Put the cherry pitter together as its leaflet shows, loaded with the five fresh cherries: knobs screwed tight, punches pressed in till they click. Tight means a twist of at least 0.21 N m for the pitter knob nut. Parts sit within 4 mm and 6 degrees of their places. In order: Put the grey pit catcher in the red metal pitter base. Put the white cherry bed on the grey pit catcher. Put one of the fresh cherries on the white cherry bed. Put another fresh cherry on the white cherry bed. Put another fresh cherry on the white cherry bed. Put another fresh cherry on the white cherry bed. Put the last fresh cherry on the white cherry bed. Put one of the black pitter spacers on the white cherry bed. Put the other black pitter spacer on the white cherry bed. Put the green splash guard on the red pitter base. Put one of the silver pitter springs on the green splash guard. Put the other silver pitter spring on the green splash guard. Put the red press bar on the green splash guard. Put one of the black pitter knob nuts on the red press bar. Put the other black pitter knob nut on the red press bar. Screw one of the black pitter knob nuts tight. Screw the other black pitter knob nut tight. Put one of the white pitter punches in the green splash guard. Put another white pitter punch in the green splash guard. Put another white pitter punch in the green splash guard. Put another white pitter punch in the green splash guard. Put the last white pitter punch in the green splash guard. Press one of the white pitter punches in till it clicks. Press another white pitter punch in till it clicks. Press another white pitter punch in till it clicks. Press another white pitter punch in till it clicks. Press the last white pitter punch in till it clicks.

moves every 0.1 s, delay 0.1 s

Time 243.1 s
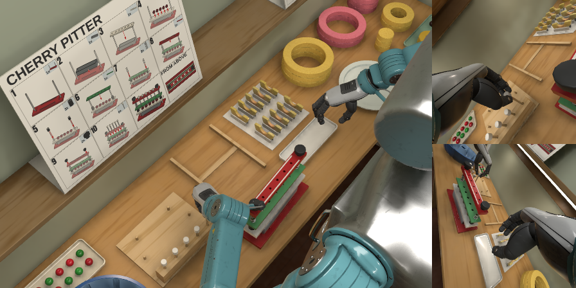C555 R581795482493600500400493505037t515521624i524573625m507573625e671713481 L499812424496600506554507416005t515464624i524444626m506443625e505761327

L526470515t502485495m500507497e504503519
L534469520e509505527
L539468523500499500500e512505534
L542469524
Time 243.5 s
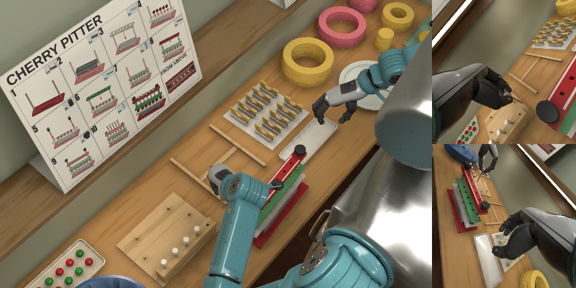C555 R581795482493600500400493505037t515521624i524573625m507573625e671713481 L510799430496600506554507416005t515464624i524444625m506443625e506761334

L542470524
L543472525
L544475526
L546478526
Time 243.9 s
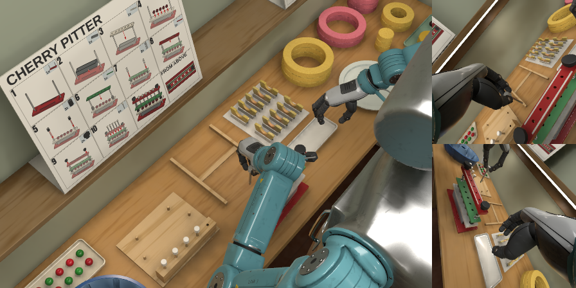C555 R581795482493600500400493505037t515521624i524573625m507573625e671713481 L528787440496600506554507416005t515464624i524444625m506443625e513763350

L546483526e521489542
L546489525e511481542
L538496521e505479535
L526501514e502484524
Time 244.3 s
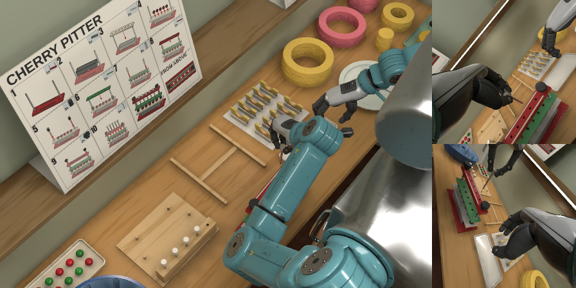C555 R581795482493600500400493505037t515521624i524573625m507573625e671713481 L548781451496600506554507416005t515464624i524444625m506443625e522759368

L515503508e499489514
L508502503e497493507
L503501501e496494504
Le495495503
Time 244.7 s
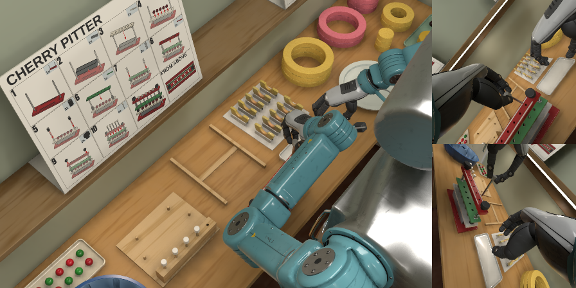C555 R581795482493600500400493505037t515521624i524573625m507573625e671713481 L553782454496600506554507416005t515464624i524444625m506443625e522753376

hold
L500500500e494494503
Le494494503
hold
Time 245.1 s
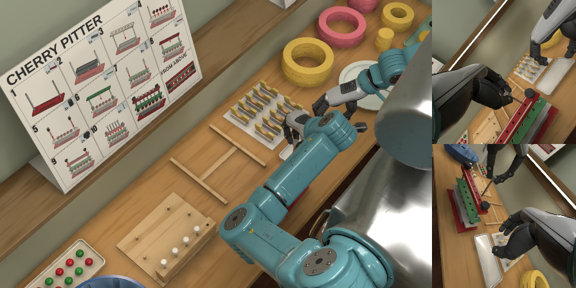C555 R581795482493600500400493505037t515521624i524573625m507573625e671713481 L554782454496600506554507416005t515464624i524444625m506443625e521751377

hold
hold
L499506500
L498511499e495499498
L499512499e494496500
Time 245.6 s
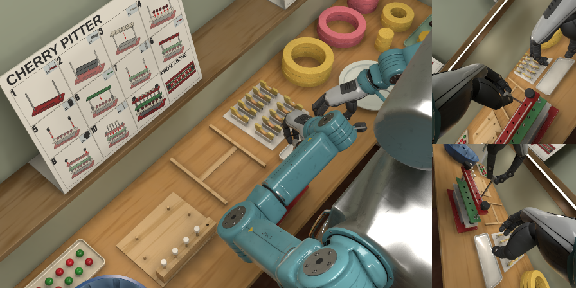C555 R581795482493600500400493505037t515521624i524573625m507573625e671713481 L553783454496600506554507416005t515464624i524444625m506443625e520751377

L499510500e495496501
L500511501
L500513500
L501517500
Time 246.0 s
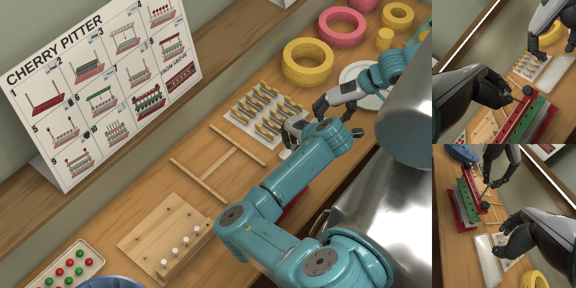C555 R581796482493600500400493505037t515521624i524573625m507573625e671713481 L553788454496600506554507416005t515464624i524444625m506443625e518750377

L501520500
L501522500
L500522500
L500520500
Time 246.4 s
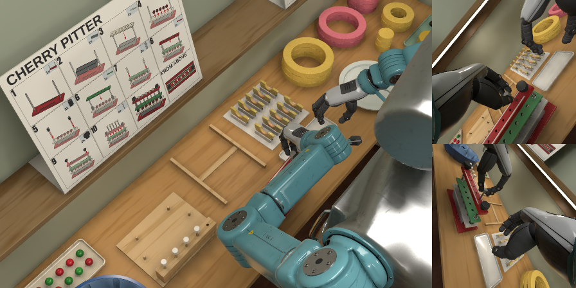C555 R581795482493600500400493505037t515521624i524573625m507573625e671713481 L553796454496600506554507416005t515464624i524444625m506443625e520752375

L500516500
L500510500
hold
hold
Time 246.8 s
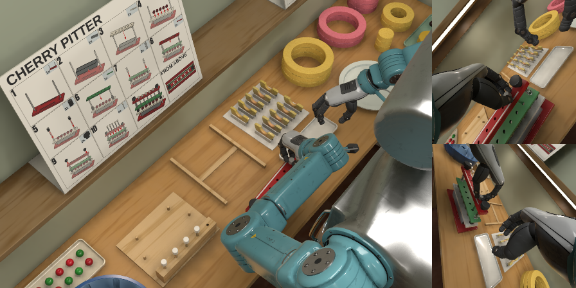C555 R581795482493600500400493505037t515521624i524573625m507573625e671713481 L553803454496600506554507416005t515464624i524444625m506443625e521754374

hold
Lt501492498i499504499m500504499
Lt499500500i500501500m500501500
L500499500t500501500i500499500m500499500
Lt500501500i500498500m500498500
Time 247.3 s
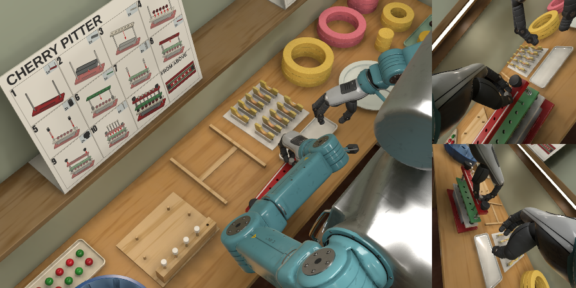C555 R581795482493600500400493505037t515521624i524573625m507573625e671713481 L553803454496600506554507416007t515465625i524443626m507442626e521754374

Lt500502499i500497499m500497499
Lt500502500i500497500m500497500
Lt500507500i500492500m500492500
Lt500506500m500494500
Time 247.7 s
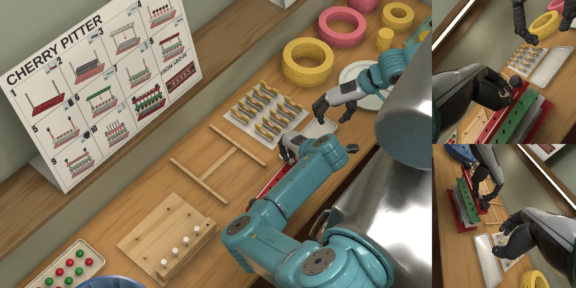C555 R581795482493600500400493505037t515521624i524573625m507573625e671713481 L553803454496600506554507416013t515467624i524440625m506439625e521754374

Li500495500
hold
L500499500
L500498500
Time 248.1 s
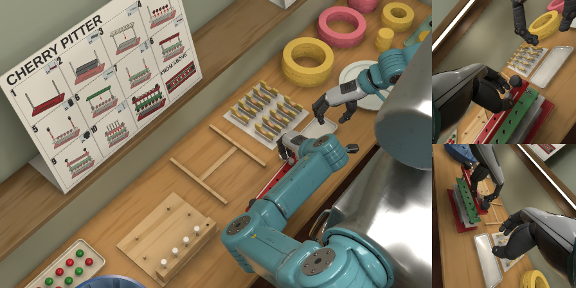C555 R581795482493600500400493505037t515521624i524573625m507573625e671713481 L553803454496600506554507416024t515473624i524434625m507434625e521754374

L499493500
L498487499
L491484494
L480486487
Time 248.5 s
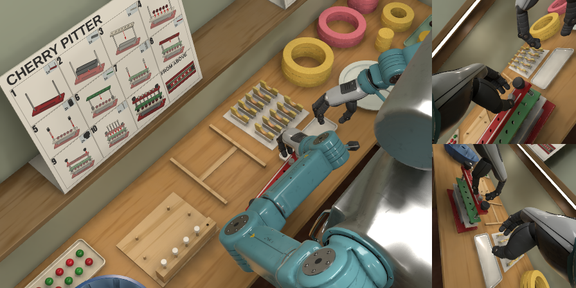C555 R581795482493600500400493505037t515521624i524573625m507573625e671713481 L553799454496600506554507416024t515473624i524434625m507434625e520754374

L468489481
L459493476
L455497474
L454500473e465493464
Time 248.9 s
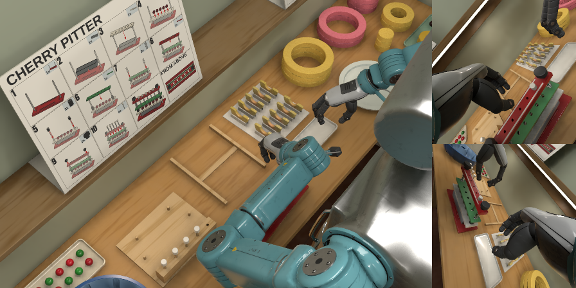C555 R581795482493600500400493505037t515521624i524573625m507573625e671713481 L538795445496600506554507416024t515473624i524434625m507434625e510753366

L454504473
L455509473
L456514473
L457518474e481491462
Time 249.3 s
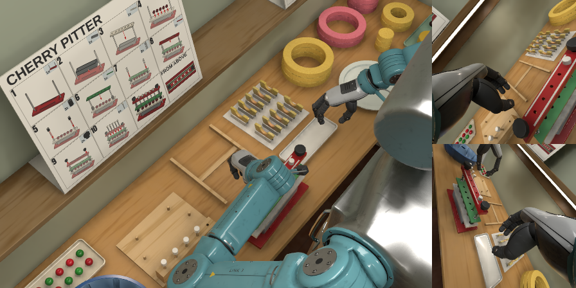C555 R581795482493600500400493505037t515521624i524573625m507573625e671713481 L519797434496600506554507416024t515473624i524434625m507434625e497751350

L459523475
L461528476
L465530477
L468530478
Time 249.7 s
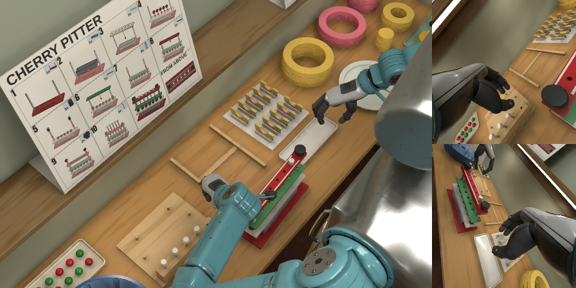C555 R581795482493600500400493505037t515521624i524573625m507573625e671713481 L502807424496600506554507416024t515473624i524434625m507434625e490748334

L474526481
L482519486
L490511492
L496505497
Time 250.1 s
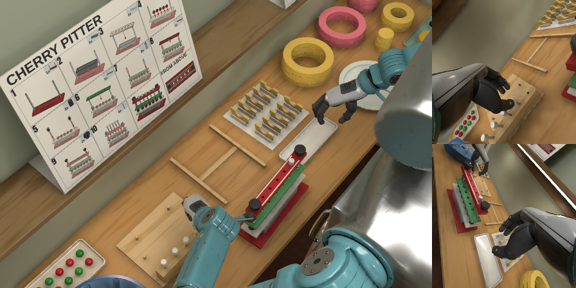C555 R581795482493600500400493505037t515521624i524573625m507573625e671713481 L493817417496600506554507416024t515473624i524434625m507434625e490747326

hold
hold
L500500500
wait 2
L500507500e499499502
L500513499e501502503
